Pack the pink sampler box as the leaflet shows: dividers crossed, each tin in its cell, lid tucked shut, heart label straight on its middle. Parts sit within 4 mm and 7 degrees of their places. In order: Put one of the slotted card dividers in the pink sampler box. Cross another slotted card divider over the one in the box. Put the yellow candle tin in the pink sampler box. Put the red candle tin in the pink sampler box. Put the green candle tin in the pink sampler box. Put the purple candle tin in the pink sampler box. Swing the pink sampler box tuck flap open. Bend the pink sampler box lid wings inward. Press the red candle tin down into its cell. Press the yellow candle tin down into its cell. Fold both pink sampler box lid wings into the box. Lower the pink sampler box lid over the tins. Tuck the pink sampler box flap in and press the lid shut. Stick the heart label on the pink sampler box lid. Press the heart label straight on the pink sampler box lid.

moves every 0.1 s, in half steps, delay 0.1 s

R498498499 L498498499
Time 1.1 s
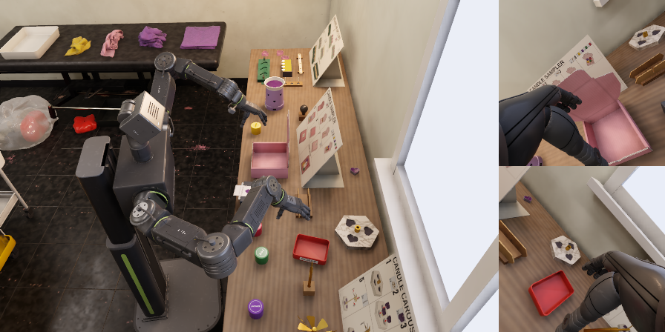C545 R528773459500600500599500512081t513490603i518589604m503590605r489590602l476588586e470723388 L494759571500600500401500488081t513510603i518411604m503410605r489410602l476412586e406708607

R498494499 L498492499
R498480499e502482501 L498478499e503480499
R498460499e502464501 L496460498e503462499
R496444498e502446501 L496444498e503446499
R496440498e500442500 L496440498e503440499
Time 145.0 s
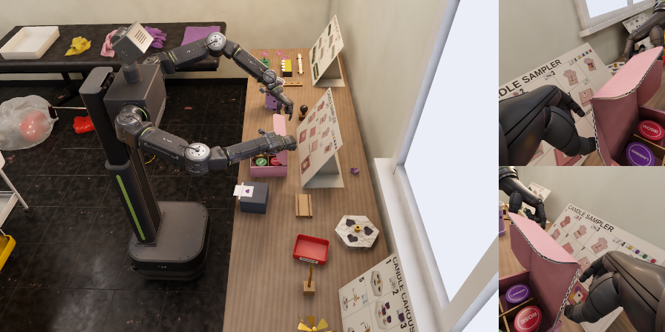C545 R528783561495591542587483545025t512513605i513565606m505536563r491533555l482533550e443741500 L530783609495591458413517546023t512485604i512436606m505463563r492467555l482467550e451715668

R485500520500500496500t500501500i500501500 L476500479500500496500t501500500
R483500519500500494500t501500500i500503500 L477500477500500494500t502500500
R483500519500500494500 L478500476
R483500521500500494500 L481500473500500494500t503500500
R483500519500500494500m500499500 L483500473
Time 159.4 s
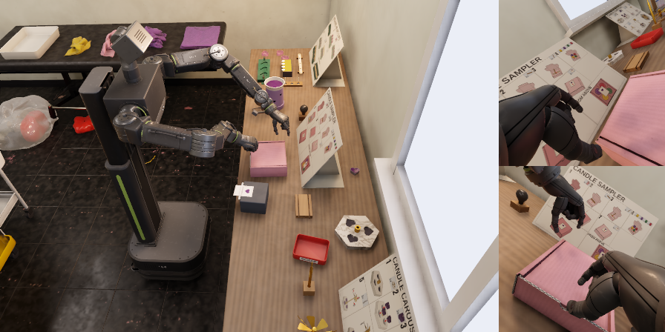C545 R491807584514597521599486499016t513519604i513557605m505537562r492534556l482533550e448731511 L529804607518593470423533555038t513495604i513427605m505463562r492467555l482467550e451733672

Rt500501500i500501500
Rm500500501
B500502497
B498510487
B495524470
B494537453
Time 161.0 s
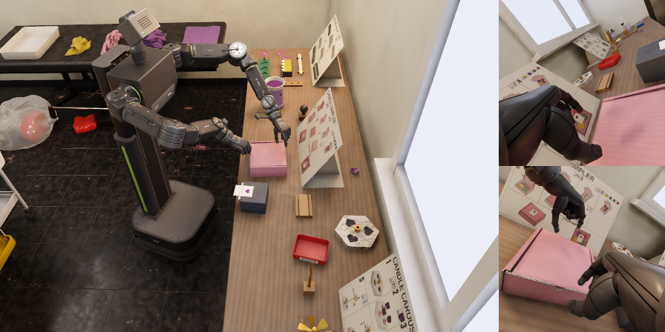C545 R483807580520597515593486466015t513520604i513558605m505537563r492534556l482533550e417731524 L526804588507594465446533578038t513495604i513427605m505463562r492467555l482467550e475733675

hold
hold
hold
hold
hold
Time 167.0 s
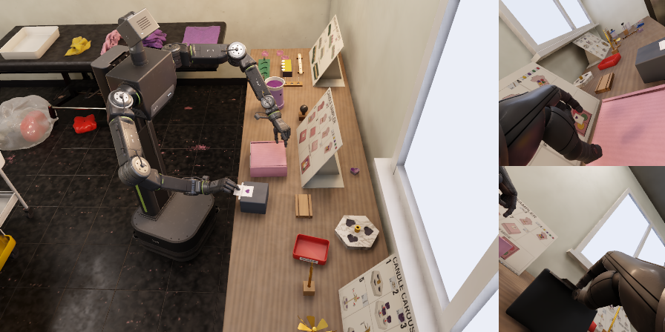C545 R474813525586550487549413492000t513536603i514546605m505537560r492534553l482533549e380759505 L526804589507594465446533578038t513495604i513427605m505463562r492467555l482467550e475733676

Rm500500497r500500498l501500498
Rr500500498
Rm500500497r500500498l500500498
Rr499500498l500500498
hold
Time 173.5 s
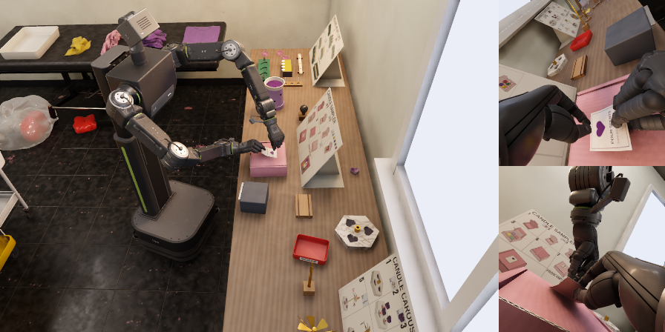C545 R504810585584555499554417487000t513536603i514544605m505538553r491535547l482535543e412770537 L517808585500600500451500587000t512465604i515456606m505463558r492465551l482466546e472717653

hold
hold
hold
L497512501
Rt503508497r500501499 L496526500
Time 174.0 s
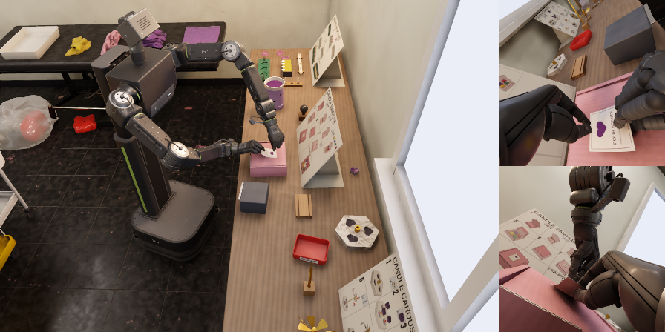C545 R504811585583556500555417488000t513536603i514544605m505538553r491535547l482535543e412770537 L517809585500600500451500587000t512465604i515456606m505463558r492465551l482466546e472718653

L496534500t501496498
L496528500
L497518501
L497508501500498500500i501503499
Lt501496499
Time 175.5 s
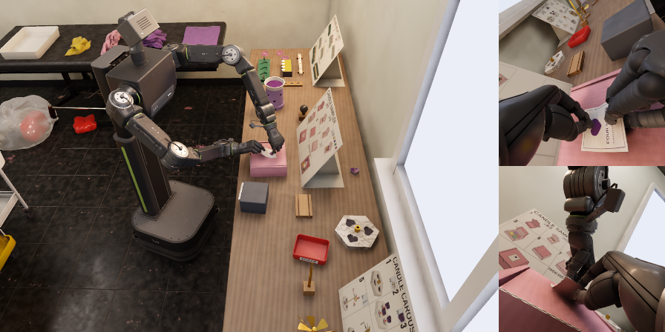C545 R504811585583556500555417488000t513534604i514545605m505538553r491536547l482535542e412770537 L517814585500600500450500587000t510458602i519463603m506463554r492464548l482466543e472722651

Rt500497500i499503500 Lt503493498i497507497
Rt500492500i499507500m500498503r500499503l500500501
R497496501t500490500m500499503l500499504 L497502503t504494498
Rt500491500i500505500m500499506r500498506l500499503 Li501507497
Rt500493501i500503501r500499503l501499505
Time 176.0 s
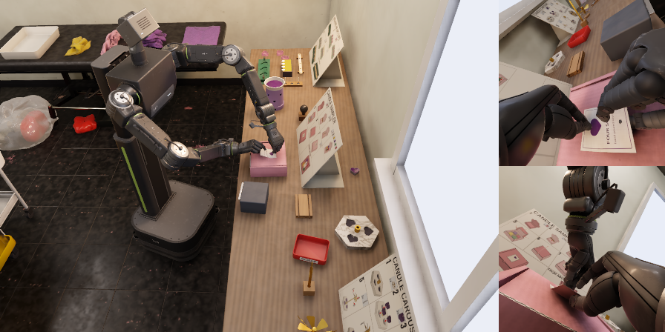C545 R504810585583555500555417488009t512524604i513553605m505537556r491535550l482534545e412770536 L517814585500600500450500587000t507457602i515463603m506462553r491464547l482465543e472722651

hold
Rm500500502r500500502l501499503
R496498500t501500500m500500502
R482498501l500500501
R467498501t501502500m500500502r500500502l500500501
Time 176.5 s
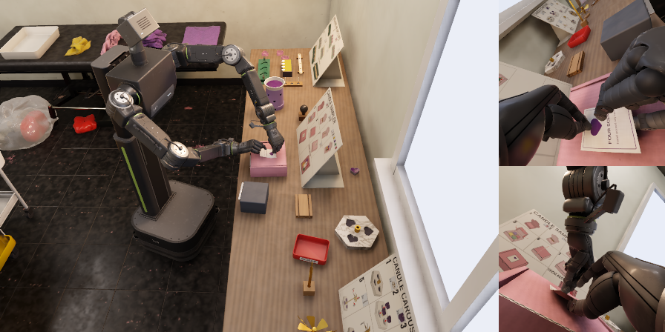C545 R503810585583555500555417488013t513520605i513555606m505536561r492534554l482533549e412770536 L517814585500600500450500587000t507457602i515463603m506462553r491464547l482465543e472722651

R452496502t500502500i499500500m500500502
R442492500500502500500t500503500 L495500502
R425482499e447524461 L488492502
R412466494499500502500e421536450 L482482501499502502500
R408450471496494505500e407518427 L485480500
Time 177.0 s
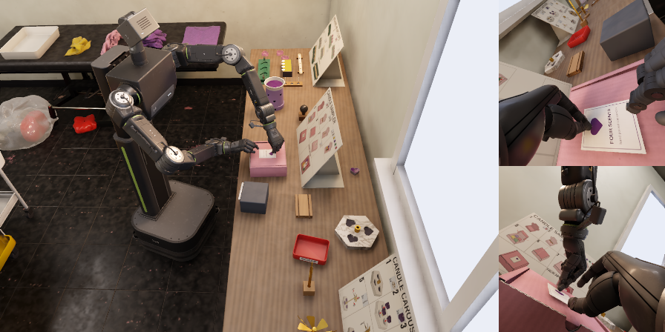C545 R491808585583556500556418487010t513523605i512555606m505536562r492534555l482533550e404773529 L516813585500600500450500587000t507458602i515463603m506462553r491464547l482465543e472720652

R418442447495488507500 L487484499
R445454451
R472474469
hold
hold
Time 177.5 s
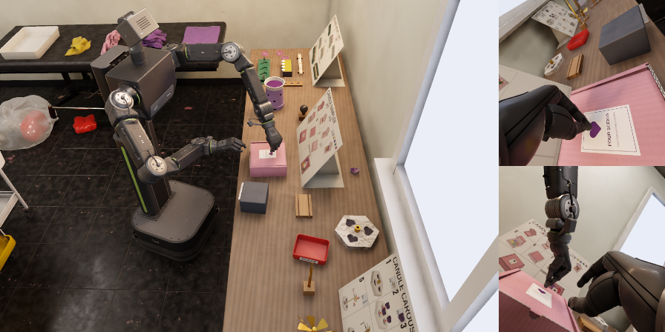C545 R480800578581559503559420492010t513524605i512555606m505536562r492534555l482533550e392771518 L515811585499600500451500587000t507458602i515463603m506462553r491464547l482465543e472719652

hold
Lt506501501i500499500
R497498501 Lm500501502r500501501l500500501
L497498501t505500501m500501503r500501502l500501502
L497498501500502500500m500501503r500501502
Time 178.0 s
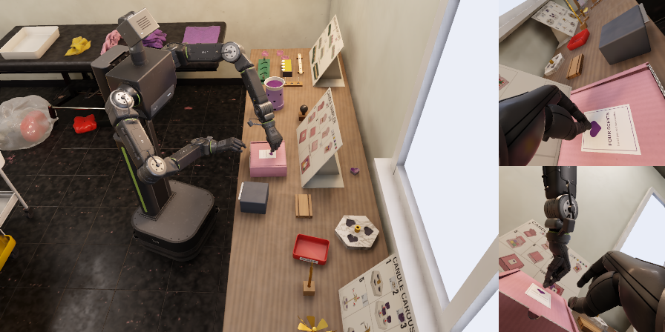C545 R480800578581559503559420492010t513524605i512555606m505536562r492534555l482533550e392771518 L515811585499600500451500587000t507459602i515462603m506463554r491465548l482465544e472719652

L493498501500510500500t505500500i501500500r500501502l501501502
L487498501500518500500m500500502
L480498502500530500500
L475498503501538498500t504500500m500500501
L475500503501540498500
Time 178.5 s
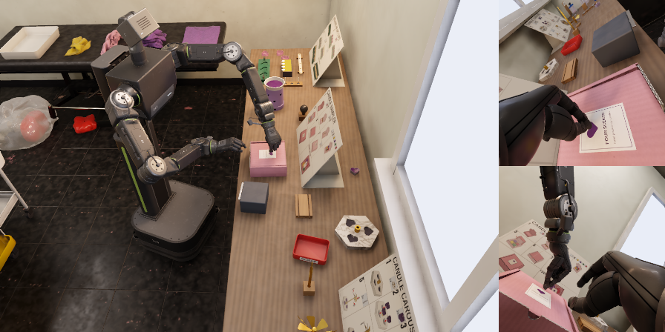C545 R480800578581559503559420492010t513524605i512555606m505536562r492534555l482533550e392771518 L512811585499600500464500593000t508459602i516462603m505463557r491465550l482466546e474723658

L477504503498536499500
L484512502498524499500t503500500i501500501
L490518502498514499500
L495516502500506500500
L496510500
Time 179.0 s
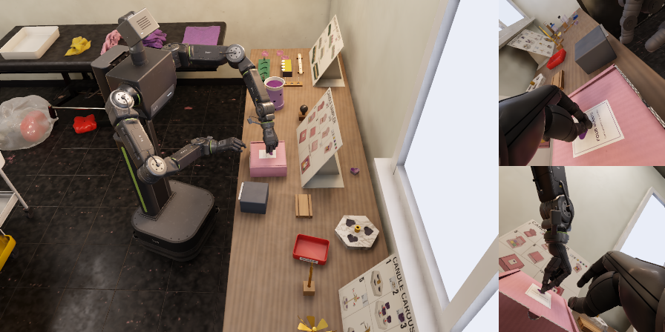C545 R480800578581559503559420492010t513524605i512555606m505536562r492534555l482533550e392771518 L510814585500600500480500598000t508459602i517462604m505463557r491465550l482466546e475730662

hold
L496500500t502500500i500499500
L487490501
L476480501t503496499i500503499
L463480500t504493497i501507497m500500499r500499499l500499499
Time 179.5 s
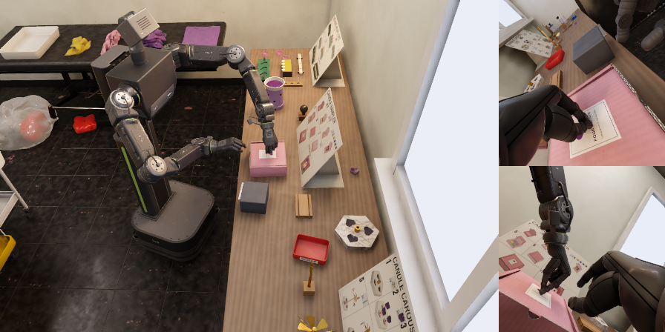C545 R480800578581559503559420492010t513524605i512555606m505536562r492534555l482533550e392771518 L508813585500600500480500598000t508459601i517462604m505463557r491465550l482466546e475728662

L456492501t504493498i500507497m500500498r500499498
L462508502t504498500i498501499l500499498
L478518502t503495499i498503499m500500498
Lm500500498r500499499
L496508500t503498500i498502499m500500498r500499498l500499499
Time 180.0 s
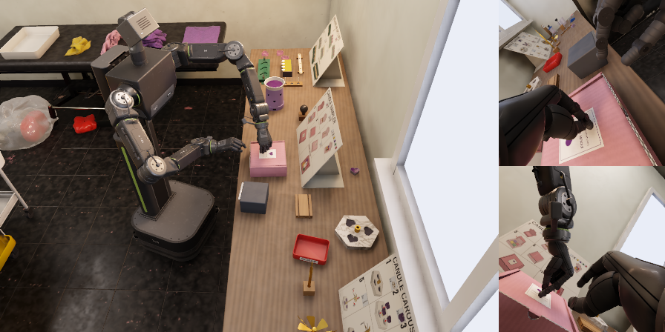C545 R480800578581559503559420492010t513524605i512555606m505536562r492534555l482533550e392771518 L503814585500600500480500598000t510456601i519464603m505462555r491464548l482465544e474724661

Lt502507503i496494502m500501500r500501500l500500501
Lm500501503r500502503l501501503
Lt503498500i499503499m500501504
Lt504502501i499499500
L499502502t505505502i499496501m500500503r500500503l500501502
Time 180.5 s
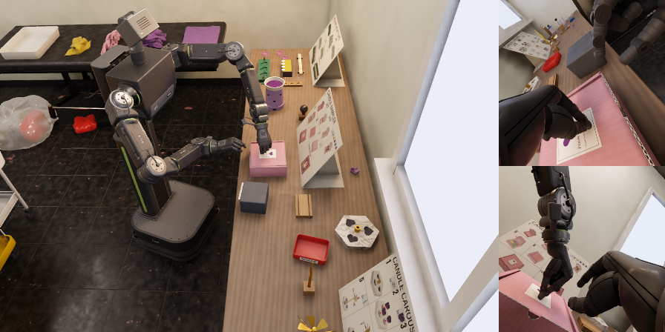C545 R480800578581559503559420492010t513524605i512555606m505536562r492534555l482533550e392771518 L502814585500600500480500598000t507458602i516462604m505463557r492466551l482466546e474724661

Li498496501m500500504r500500503l500501503
Lt505504502m500500504r500500503
Lr500500502
Lm500500502r500500502l500500501
Rt500499500i500502500 L499500502
Rt500493500i500507500 L499484502t506509503i499492503
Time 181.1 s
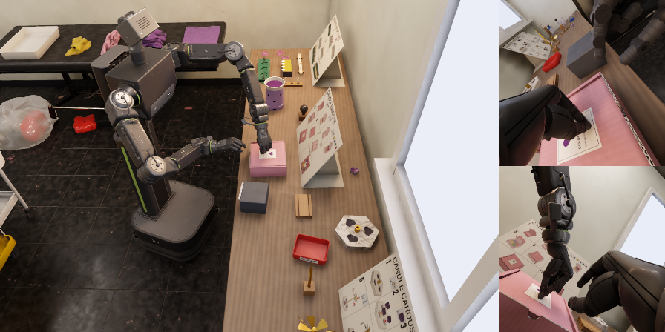C545 R480800578581559503559419492010t513523605i512555606m505536562r492534555l482533550e392771518 L502814585500600500480500598000t507459602i515462604m505463562r492466555l482467549e474724661

Rt500488500i500512500 L498466504t506519503i498482503
Rt500483500i500516500 L494444519t505526502i498474503
L489432541t505524501i499474501
L484432569e492440570
L480436591t501505499i500493497e488444590
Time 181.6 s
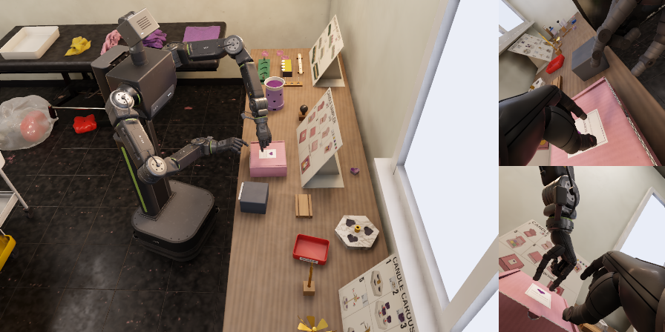C545 R480800578581559503559419492036t513506605i513572606m505536563r492534555l482533550e392771518 L502804590500600500480500598023t512485605i513437607m505463562r492466555l482467550e474715667

L476442605e482450605
L474446610
L473448608
L475452602
L477460586
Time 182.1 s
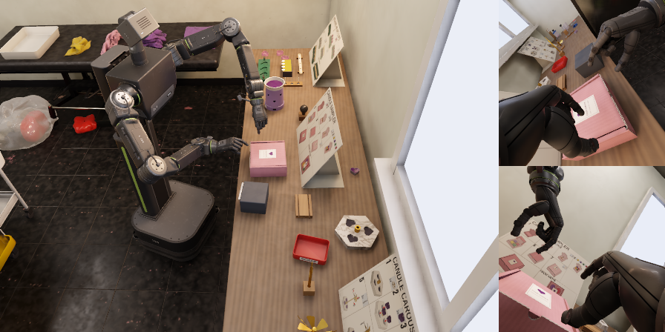C545 R480800578581559503559420492037t513505605i513573606m505536563r492534555l482533550e392770518 L497793611501600500480501598026t512487604i513434605m505463562r492466555l482467550e469705688

L481470566
L487482542
hold
hold
L497498501
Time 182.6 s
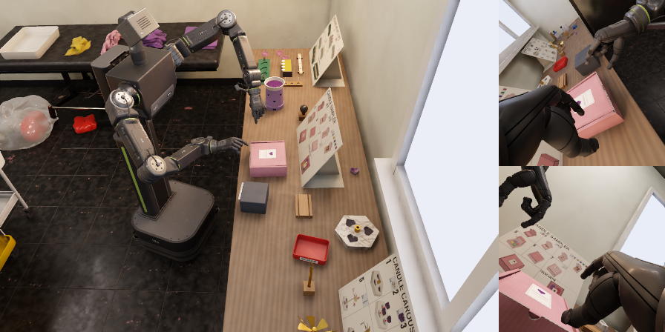C545 R480800578581559503559420492037t513505605i513573606m505536563r492534555l482533550e392770518 L495790620500600500480500598026t512487604i513434605m505463562r492466555l482467550e465703698

hold
hold
R494486484
R490472466
R486452440
R483438421e457444441
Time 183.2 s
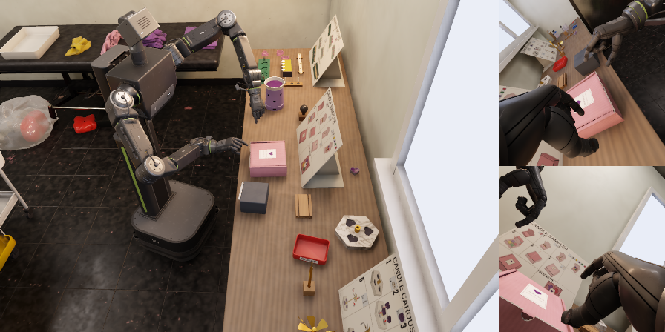C545 R479797574581559503559420492037t513505605i513573606m505536563r492534555l482533550e389768514 L495790620500600500480500598026t512487604i513434605m505463562r492466555l482467550e465703698

R480430414
R478430413
R481440425
R485454442
R490472466
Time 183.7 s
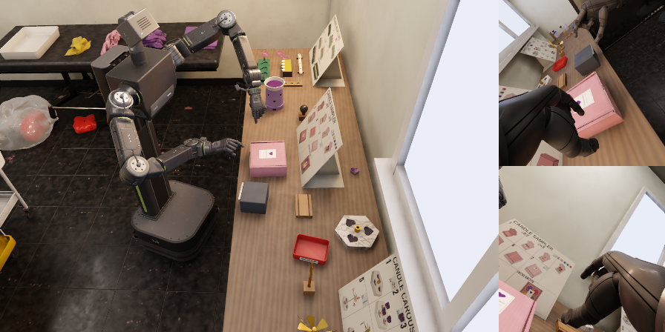C545 R476784558581559503559420492037t513505605i513573606m505536563r492534555l482533550e378757503 L495789620500600500480500598026t512487604i513434605m505463562r492466555l482467550e465704698

hold
R498494495
hold
hold
R497498501
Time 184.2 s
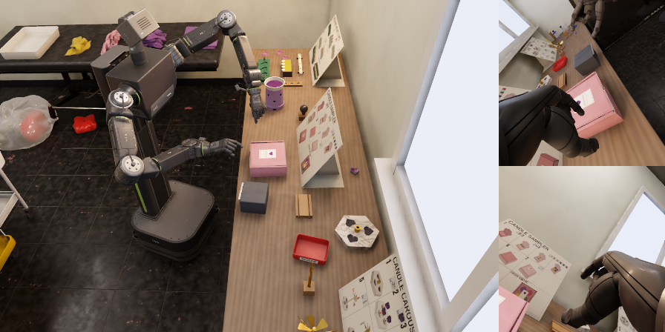C545 R475782555581559503559420492037t513505605i513573606m505536563r492534555l482533550e377755502 L495790620500600500480500598026t512487604i513434605m505463562r492466555l482467550e465703698

hold
hold
hold
hold
hold
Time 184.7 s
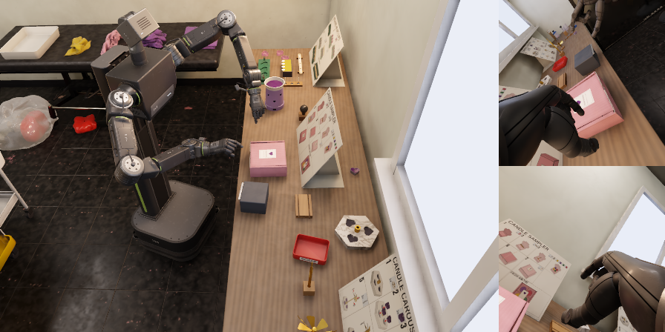C545 R475782555581559503559420492037t513505605i513573606m505536563r492534555l482533550e377755502 L495790620500600500480500598026t512487604i513434605m505463562r492466555l482467550e465703698

done
